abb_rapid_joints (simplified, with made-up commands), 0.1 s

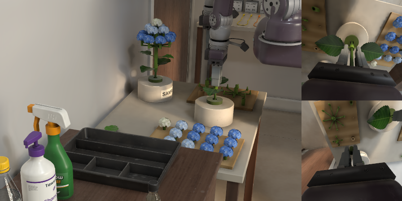R joints -3 17 30 121 0 13 3, 336 -174 949, -1 0 -100, -1 100 0, 13. L joints -41 17 57 98 0 8 40, 273 4 870, 0 0 -100, 1 100 0, 24. Torso joints 773. Base. Camera 1 1646 1446, 28 -89 -37, -95 -31 2
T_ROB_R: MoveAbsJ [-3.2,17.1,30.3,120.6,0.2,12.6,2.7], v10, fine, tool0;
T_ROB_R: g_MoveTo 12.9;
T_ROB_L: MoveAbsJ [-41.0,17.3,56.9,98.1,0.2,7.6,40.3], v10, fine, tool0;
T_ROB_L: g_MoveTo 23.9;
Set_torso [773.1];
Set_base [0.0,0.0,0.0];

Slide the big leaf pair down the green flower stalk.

T_ROB_R: g_MoveTo 0.0;
T_ROB_L: MoveAbsJ [-40.8,15.4,56.1,99.6,0.2,8.8,40.2], v80, fine, tool0;
Set_base [0.1,0.0,0.0];
